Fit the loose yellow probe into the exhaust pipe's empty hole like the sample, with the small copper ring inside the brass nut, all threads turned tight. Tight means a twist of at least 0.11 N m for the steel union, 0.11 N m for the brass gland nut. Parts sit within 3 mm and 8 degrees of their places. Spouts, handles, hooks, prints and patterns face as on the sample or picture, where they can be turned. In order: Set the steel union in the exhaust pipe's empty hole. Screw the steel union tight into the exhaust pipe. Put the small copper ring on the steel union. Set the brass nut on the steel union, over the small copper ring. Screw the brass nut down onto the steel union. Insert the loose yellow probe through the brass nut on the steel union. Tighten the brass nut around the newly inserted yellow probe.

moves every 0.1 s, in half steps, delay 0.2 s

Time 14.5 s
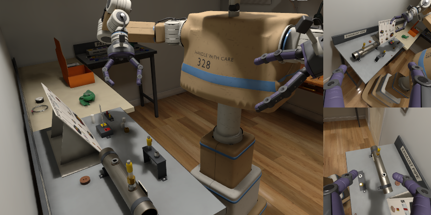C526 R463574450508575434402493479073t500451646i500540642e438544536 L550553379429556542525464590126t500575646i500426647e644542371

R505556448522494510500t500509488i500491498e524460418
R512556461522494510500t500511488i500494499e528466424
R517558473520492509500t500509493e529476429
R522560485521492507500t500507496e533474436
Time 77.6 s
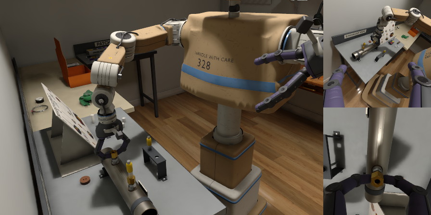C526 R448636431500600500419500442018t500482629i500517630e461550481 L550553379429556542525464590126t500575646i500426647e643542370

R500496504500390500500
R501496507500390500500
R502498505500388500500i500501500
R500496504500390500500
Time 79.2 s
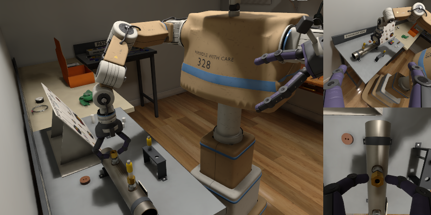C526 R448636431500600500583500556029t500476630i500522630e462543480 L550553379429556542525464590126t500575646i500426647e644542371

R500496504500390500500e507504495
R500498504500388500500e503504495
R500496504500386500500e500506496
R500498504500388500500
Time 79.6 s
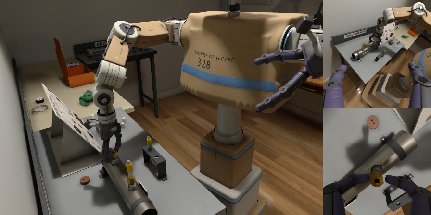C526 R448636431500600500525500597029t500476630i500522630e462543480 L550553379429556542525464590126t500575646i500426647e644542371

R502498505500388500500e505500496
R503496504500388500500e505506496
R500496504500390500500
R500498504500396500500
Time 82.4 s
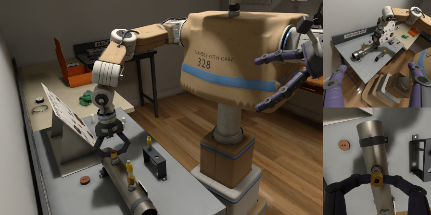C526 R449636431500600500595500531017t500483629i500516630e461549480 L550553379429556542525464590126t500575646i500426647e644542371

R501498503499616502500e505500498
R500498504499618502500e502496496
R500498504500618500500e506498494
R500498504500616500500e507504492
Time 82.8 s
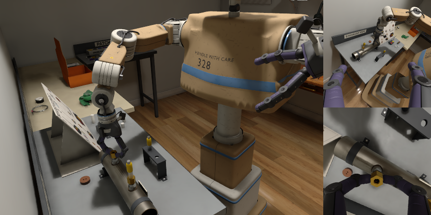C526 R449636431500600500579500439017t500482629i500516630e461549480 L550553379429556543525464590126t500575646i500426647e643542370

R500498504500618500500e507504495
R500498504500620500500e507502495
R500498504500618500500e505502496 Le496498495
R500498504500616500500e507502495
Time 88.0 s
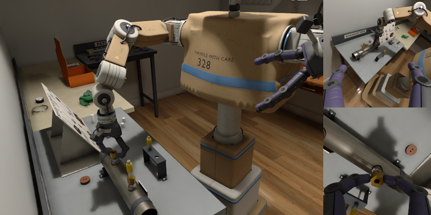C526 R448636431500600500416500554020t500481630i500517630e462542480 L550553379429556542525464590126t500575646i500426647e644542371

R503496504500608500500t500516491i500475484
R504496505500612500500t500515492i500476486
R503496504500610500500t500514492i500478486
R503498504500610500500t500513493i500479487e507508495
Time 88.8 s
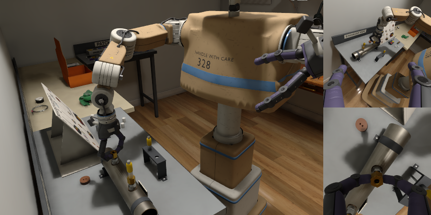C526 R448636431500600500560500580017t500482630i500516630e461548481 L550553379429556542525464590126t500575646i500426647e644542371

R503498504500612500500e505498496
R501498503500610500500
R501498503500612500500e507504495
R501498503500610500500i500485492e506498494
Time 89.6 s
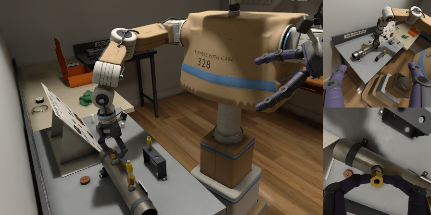C526 R449636431500600500576499435017t500482630i500516630e461548481 L550553379429556542525464590126t500575646i500426647e644542371

R500498504500612500500e506498494
R500498504500610500500
R500498504500610500500e506502497
R500498504500610500500
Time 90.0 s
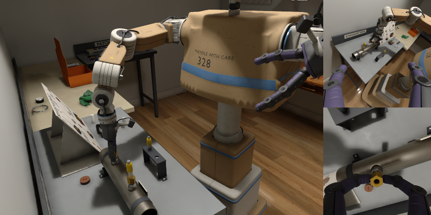C526 R449636431500600500503500400017t500482630i500516630e461549480 L550553378429556542525464590126t500575646i500426647e644541371

R500498504500606500500
R500498504500566500500
hold
hold
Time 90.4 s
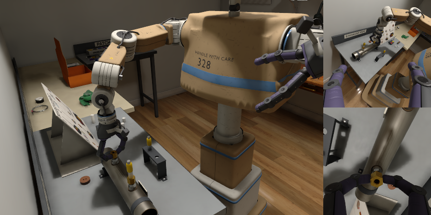C526 R448636430500600500437500422017t500482630i500516630e461550480 L550553379429556542525464590126t500575646i500426647e644542371

hold
R502498505500498500500t500505498i500492496
R502498505500494500500t500500501i500499500
R502498505500478500500t500498500i500502500
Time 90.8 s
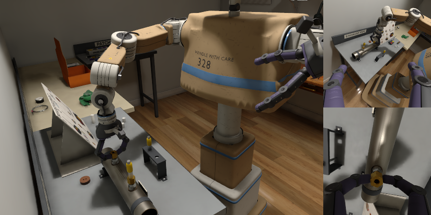C526 R448636430500600500423500436017t500482630i500516630e462551480 L550553379429556542525464590126t500575646i500426647e644542371

R502498505500456500500t500496500i500504500e505490496
R502498505500428500500t500494500i500507500
R502496505500404500500t500495500
R502496505498392499500t500499500i500504500
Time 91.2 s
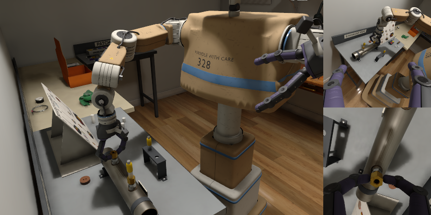C526 R448637431500600500440500420023t500479630i500518631e462550480 L550553379429556542525464590126t500575646i500426647e644542371

R502498505498388499500i500501500
R500498504500392500500e513480493
R500496504500390500500
R502496505500388500500e505496496
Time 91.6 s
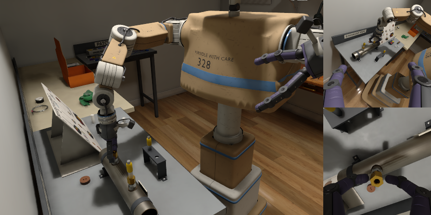C526 R448637431500600499505499400030t500476630i500523631e461546481 L550553379429556542525464590126t500575646i500426647e644542371

R502498505500392500500
R502498505500392500500e507506495
R502498505500390500500e505510496
R500498504500392500500
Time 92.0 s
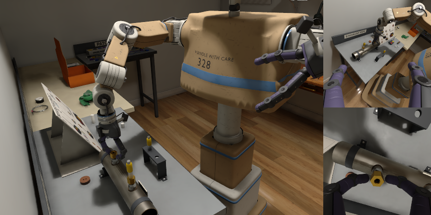C526 R448636431500600500583500444029t500477630i500523631e462543480 L550553379429556542525464590126t500575646i500426647e644542371

R500498504500390500500e506502494
R502496505500390500500e507504495
R502498505500392500500e503504495
R500498504500390500500e506504494
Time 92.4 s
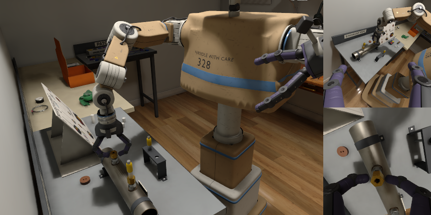C526 R448637431500600500598500522029t500477630i500523631e462543480 L550553379429556542525464590126t500575646i500426647e644542371

R500498504500390500500e506504494
R501498503500392500500e503504495
R503496504498392499500e502504496 Le498498499
R502498505500390500500
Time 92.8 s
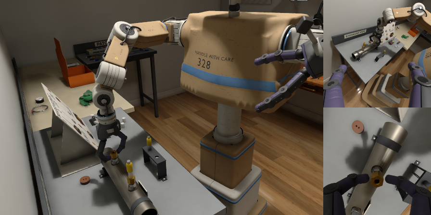C526 R448636431500600500551500586029t500477630i500523631e462543480 L550553379429556542525464590126t500575646i500426647e644542371

R500496504499388502500e502502496
R502498505500388500500e500510496
R500498504500398500500
R500498504500434500500
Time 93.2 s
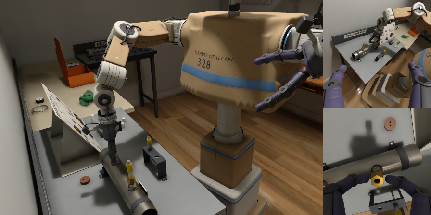C526 R449636431500600500473500596029t500477630i500523631e462543480 L550553379429556542525464590126t500575646i500426647e644542371

hold
hold
hold
hold
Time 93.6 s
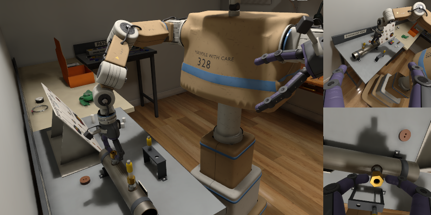C526 R448637431500600500438500578029t500477630i500523631e462542480 L550553379429556542525464590126t500575646i500426647e644541371

hold
R501496503
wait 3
R502498505498504499500t500505500i500495500
R502498505498510499500
R500498504500526500500i500495500
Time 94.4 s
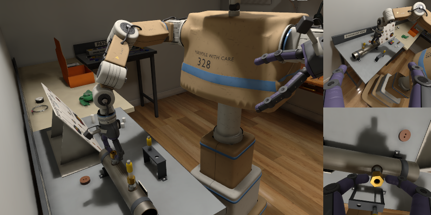C526 R448636431500600500438500579029t500477630i500523631e462542480 L550553379429556542525464590126t500575646i500426647e644541371

R500498504500546500500t500498500i500495500
R503498504500574500500t500501499i500495498
R503498504500598500500t500508495i500485491
R503498504500608500500t500516491i500477484
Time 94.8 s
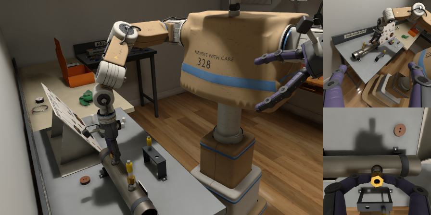C526 R448636431500600500461500592021t500480630i500518631e462543480 L550553379429556542525464590126t500575646i500426647e644541371

R504498505500610500500t500515491i500475483
R503496504500610500500t500516491
R503496504500610500500t500515492i500476485e507510495
R503496504500612500500t500514492i500477486e507502495
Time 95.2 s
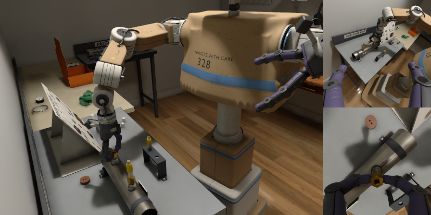C526 R448637431500600500539500592017t500482629i500516630e461548481 L550553379429556542525464590126t500575646i500426647e644541371

R503496504500610500500t500512493i500478487e507500495
R503498504500612500500t500511493i500480488
R504498502500608500500t500510494i500481489e508504493
R501498503500610500500t500510495i500483490e508498493
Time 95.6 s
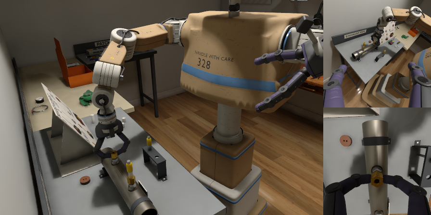C526 R448636431500600500594500534017t500483629i500516630e461548481 L550553379429556542525464590126t500575646i500426647e644542371

R501498503500610500500t500509495i500483491
R501498503500610500500i500484491e507502495
R501498503500612500500e507498495
R501498503500610500500i500485492
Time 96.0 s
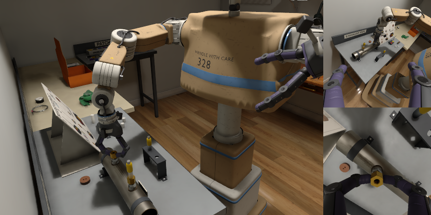C526 R449637431500600500593500464017t500483629i500516630e461549480 L550553379429556542525464590126t500575646i500426647e644542371

R501498503499612502500t500508496e503502495
R501498503500612500500
R500498504500610500500e506500494
R500498504500610500500e506500494
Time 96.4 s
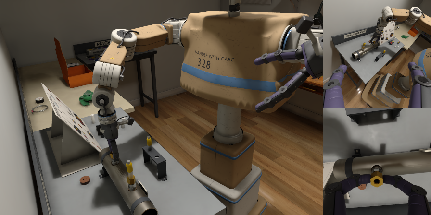C526 R449637431500600500527500404017t500482630i500516630e461549480 L550553379429556542525464590126t500575646i500426647e644542371

R500498504500610500500e506500494
R500498504500612500500
R500498504500602500500
R502498505500564500500
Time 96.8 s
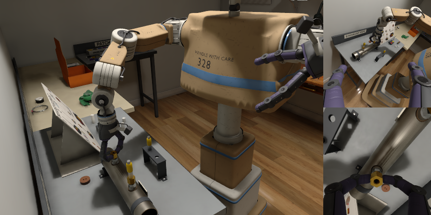C526 R448637430500600500448500415017t500482630i500516630e462549480 L550553379429556542525464590126t500575646i500426647e644542371

R502498505500524500500
hold
hold
hold
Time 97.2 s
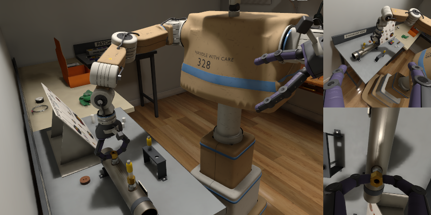C526 R448637430500600501419501442017t500482630i500516630e462551480 L550553379429556542525464590126t500575646i500426647e644542371

hold
hold
hold
R503498506
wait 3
R502498505498498499500t500504498i500493497
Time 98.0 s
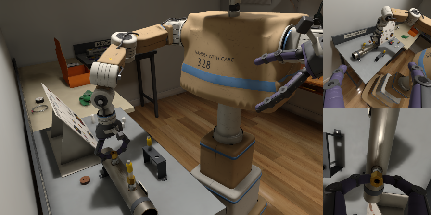C526 R448637430500600500419500441017t500482630i500516630e462551480 L550553379429556542525464590126t500575646i500426647e644542371

R502498505498492499500t500499500i500499500e501492498
R503498506500478500500t500498500i500502500e506490497
R501498507500458500500t500496500i500504500
R502498505500428500500t500494501i500506500
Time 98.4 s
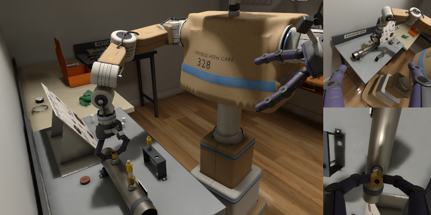C526 R448637430501600500420500439018t500482630i500516631e461550480 L550553379429556542525464590126t500575646i500426647e644542371

R502498505499406502500t500497500i500506499
R502498505499392502500i500504500
R500496504500392500500i500501500
R500496504500392500500
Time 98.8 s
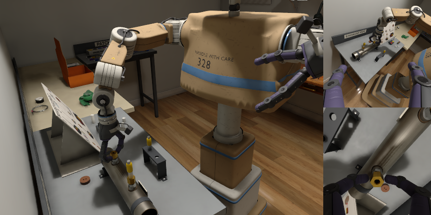C526 R449637431500600500459500409029t500476630i500522631e461548480 L550553379429556542525464590126t500575646i500426647e644542371

R502496505500390500500
R502498505500390500500
R501498503500392500500e506502494
R500498504500390500500
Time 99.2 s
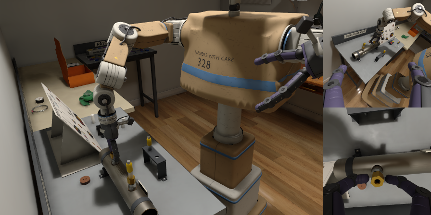C526 R449637431500600500546500411029t500477630i500523631e462544480 L550553379429556542525464590126t500575646i500426647e644542371

R502498505501392498500e503506495
R502496505500392500500e502508496
R500498504500392500500
R500498504500390500500e506500494
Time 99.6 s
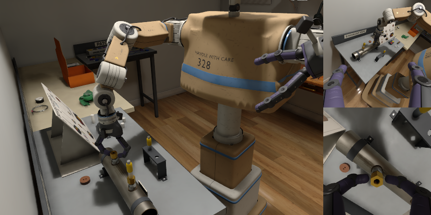C526 R449637431500600500596500473029t500477630i500523631e462543480 L550553379429556543525464590126t500575646i500426647e644542371

R503498504500390500500e503508495
R502496505500390500500
R500498504500390500500e503504495
R500498504500390500500e500510496
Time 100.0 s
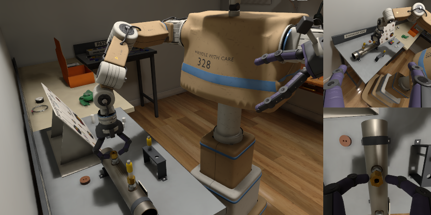C526 R449637431500600500586500551029t500477630i500523631e462543480 L550553379429556542525464590126t500575646i500426647e644542371

R502498505500390500500
R502496505500390500500e505502496
R502496505500390500500
R500498504498390499500e501504498
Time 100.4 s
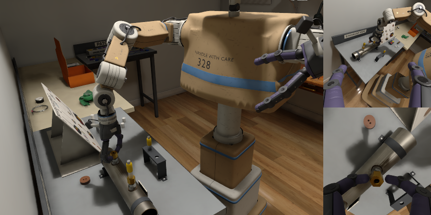C526 R449637431500600500522500597029t500477630i500523631e462543480 L550553379429556542525464590126t500575646i500426647e644542371

R500498504500398500500e500510496
R500498504500434500500
hold
R503496504500496500500
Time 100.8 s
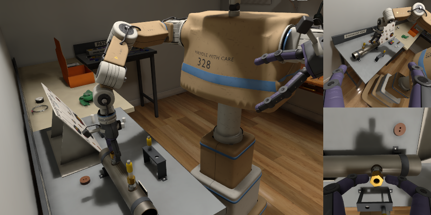C526 R448637431500600500450500586029t500477630i500523631e461543481 L550553379429556542525464590126t500575646i500426647e644542371

hold
Rt500505500i500495500
R500498504498504499500
R500498504498510499500i500495500
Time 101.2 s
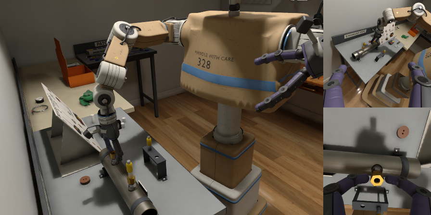C526 R449637431500600500446500584029t500477630i500523631e462543480 L550553379429556542525464590126t500575646i500426647e644542371

R500498504500526500500t500498500i500495500
R500498504500548500500t500501499i500495498
R502498505500576500500t500509495i500485491
R503498504500602500500t500516490i500476483
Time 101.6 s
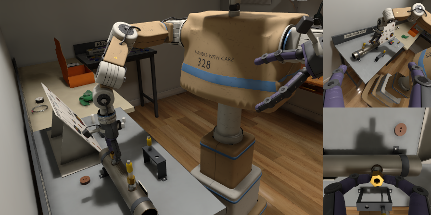C526 R449637431500600500458500591022t500480630i500518631e461544481 L550553379429556542525464590126t500575646i500426647e644542371

R503498504500614500500t500516490i500476483
R503496504500614500500t500516492i500476485
R503496504500612500500t500515492i500477486e506510494
R503498504500616500500t500514492i500478486e507502495
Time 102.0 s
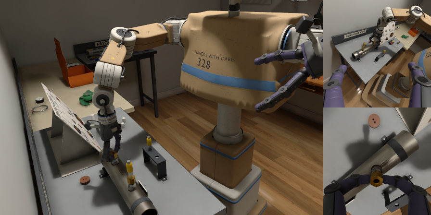C526 R449637431500600500531500595017t500482629i500515629e461548481 L550553379429556542525464590126t500575646i500426647e644542371

R502498505500614500500t500513493i500479488
R502498505500616500500t500512494i500481489e506504494
R502498505500614500500t500511494i500482490e506500494
R502498505500614500500t500510495i500483491e506500494
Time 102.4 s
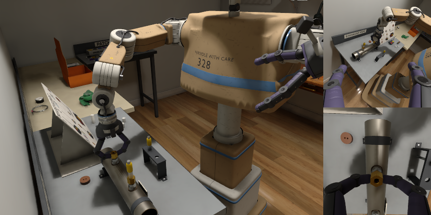C526 R449637431500600500587500549016t500482629i500515630e461549481 L550553379429556542525464590126t500575646i500426647e644542371

R502498505500616500500i500484492e507502495
R502498505500618500500t500509495i500485492e507502495
R502498505500616500500e509504496
R502498505500616500500i500486492e508504493
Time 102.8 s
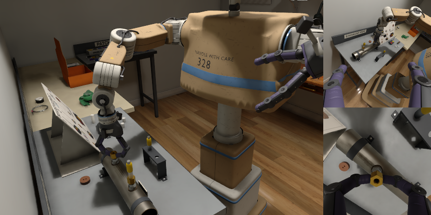C526 R449637431500600500590500457016t500482629i500515630e461549481 L550553379429556542525464590126t500575646i500426647e644542371

R502498505500616500500e507502492
R502498505500616500500t500508496i500486493e507500492
R502498505500616500500
R502498505498608499500e502508496
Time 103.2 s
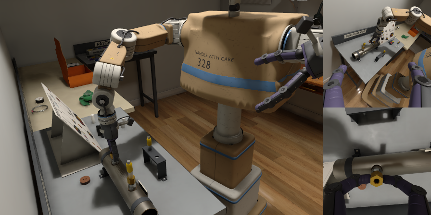C526 R448637431500600500527500404017t500482629i500516630e461549480 L550553379429556542525464590126t500575646i500426647e644542371

R502498505498566499500
R502498505500526500500
hold
R503498506500500500500
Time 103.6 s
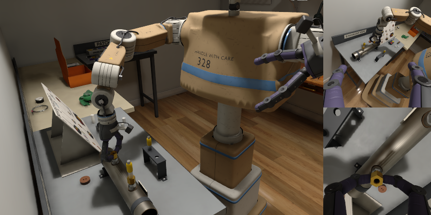C526 R448637431500600500466500406017t500482629i500516630e461549481 L550553379429556542525464590126t500575646i500426647e644541371

hold
hold
Rt500506497i500489495
Rt500502499i500496498
